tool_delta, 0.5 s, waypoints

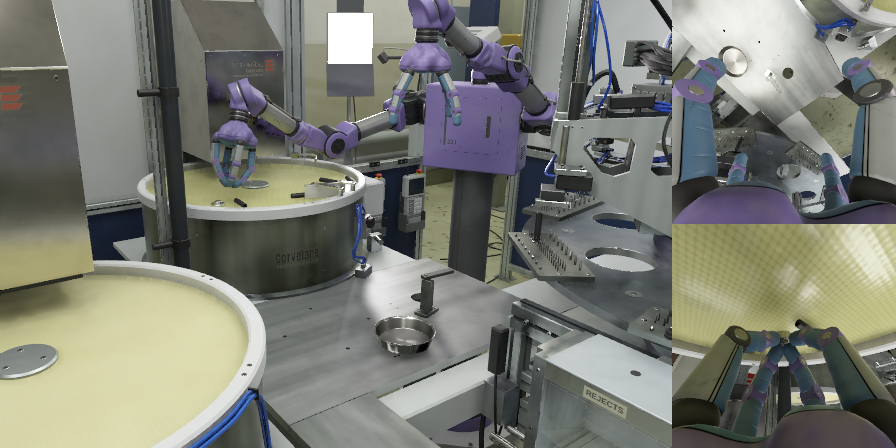R -321 422 1727, -14 91 -38, 45 -29 -85, 9, tips 0 -21 179, 22 1 179, 3 7 178, -9 -3 178. L 228 200 1552, 0 100 0, -65 0 76, 195, tips 0 110 179, 110 0 179, 0 -110 179, -110 0 179. Camera 732, 0 31 95, 100 -1 0

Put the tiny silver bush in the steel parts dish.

R498504488500499500491t500502499i497497499m497495497r504503498 L500500500
